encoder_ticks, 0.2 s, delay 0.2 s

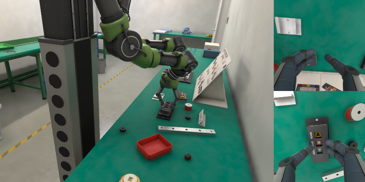R joints -53 17 63 31 -104 54, 308 161 53, 3 0 -100, 100 -1 3, 32, tips 0 -24 146, 12 25 147, -12 25 147. L joints 34 -18 108 -34 -68 -118, 300 438 87, 0 0 -100, 2 100 0, 25, tips 0 21 146, 12 -20 147, -12 -20 147. Torso joints 777. Base. Camera 425 -707 490, -28 87 -40, 94 33 5
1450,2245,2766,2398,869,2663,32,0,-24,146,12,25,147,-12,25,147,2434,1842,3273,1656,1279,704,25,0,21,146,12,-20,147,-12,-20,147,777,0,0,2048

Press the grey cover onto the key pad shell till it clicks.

1449,2253,2736,2396,888,2652,17,0,-7,140,12,10,143,-12,10,143,2434,1841,3273,1656,1278,704,25,0,22,145,12,-20,147,-12,-20,147,777,0,0,2048
